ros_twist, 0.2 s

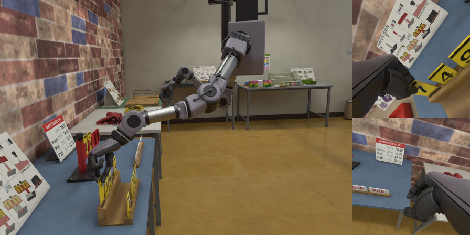R 499 -231 263, 0 37 -93, 100 -1 -1, 20, tips 15 29 125, 22 64 125, 5 64 125, -11 40 66, -27 38 59. L 477 773 154, -3 35 -94, -97 -25 -6, 0, tips 14 -38 125, 21 -51 126, 5 -53 124, -11 -40 61, -27 -38 56. Base. Camera 15 1622 551, 22 -95 -21, -98 -21 -3

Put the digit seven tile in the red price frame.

right_twist: {linear: {x: 0.000, y: 0.000, z: 0.000}, angular: {x: 0.00, y: 0.00, z: 0.00}}
right_gripper: {position: 0.020}
right_thumb: {thumb_x: 0.000, thumb_y: 0.000, thumb_z: 0.000}
right_index: {index_x: 0.000, index_y: 0.000, index_z: 0.000}
right_middle: {middle_x: 0.000, middle_y: 0.000, middle_z: 0.000}
right_ring: {ring_x: 0.000, ring_y: 0.000, ring_z: 0.000}
right_little: {little_x: 0.000, little_y: 0.000, little_z: 0.000}
left_twist: {linear: {x: 0.140, y: -0.052, z: 0.168}, angular: {x: -0.01, y: -0.04, z: -0.04}}
left_gripper: {position: 0.000}
left_thumb: {thumb_x: 0.000, thumb_y: 0.000, thumb_z: 0.000}
left_index: {index_x: 0.000, index_y: 0.000, index_z: 0.000}
left_middle: {middle_x: 0.000, middle_y: 0.000, middle_z: 0.000}
left_ring: {ring_x: 0.000, ring_y: 0.000, ring_z: -0.007}
left_little: {little_x: 0.000, little_y: -0.002, little_z: -0.005}
cmd_vel: {linear: {x: 0.000, y: 0.000}, angular: {z: 0.00}}
